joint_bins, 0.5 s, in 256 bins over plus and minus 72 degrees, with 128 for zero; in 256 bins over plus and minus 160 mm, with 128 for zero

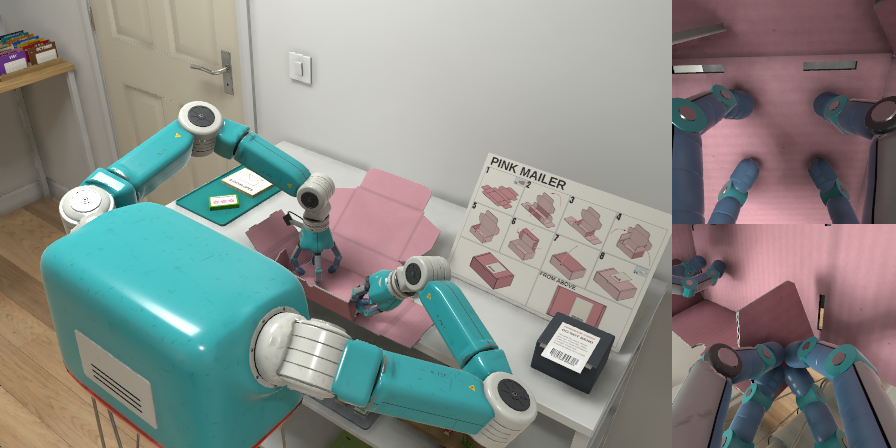R joints 42 56 -38 121 -88 64 15, 389 -122 56, 2 71 -71, -71 -48 -51, 5, tips 0 -9 123, 9 0 123, 0 9 123, -8 0 123. L joints 103 31 -101 90 -75 65 118, 454 50 15, -1 0 -100, 72 69 -1, 53, tips 0 33 123, 33 0 123, 0 -34 123, -33 0 123. Torso joints 383. Base. Camera -483 -709 968, 66 50 -56, 61 -80 1

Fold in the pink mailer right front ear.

129 129 134 107 136 127 117 11 128 129 127 128 128 128 128 128 128 128 128 128 128 128 128 128 128 128 128 110 128 128 128 128 128 128 128 128 128 128 128 128 128 128 128 128
